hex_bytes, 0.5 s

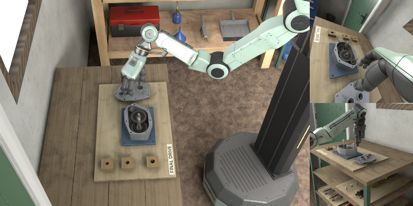R -87 1237 1127, -1 100 -2, -63 -2 -78, 57, tips 19 19 149, 30 94 150, 8 96 150, -14 49 80. Camera 1371, 0 77 64, 100 0 0

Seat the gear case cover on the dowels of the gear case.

6C459596A8197E86F0A9C7FF8368008007B58017FF7A9801800800800
